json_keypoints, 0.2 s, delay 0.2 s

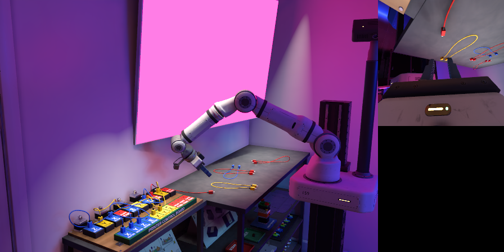R 208 -516 122, -56 40 -72, -64 -76 7, 31. Base. Camera 1651 300 654, -83 -53 -18, -54 84 0
{"arm": {"points": [275.8, -564.0, 208.6, 224.3, -496.3, 120.2, 191.8, -535.2, 124.0]}, "base": [0.0, 0.0, 0.000]}

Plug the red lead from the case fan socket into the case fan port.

{"arm": {"points": [271.9, -583.3, 141.4, 214.0, -511.4, 60.6, 184.6, -552.9, 60.8]}, "base": [0.1, 0.0, 0.000]}
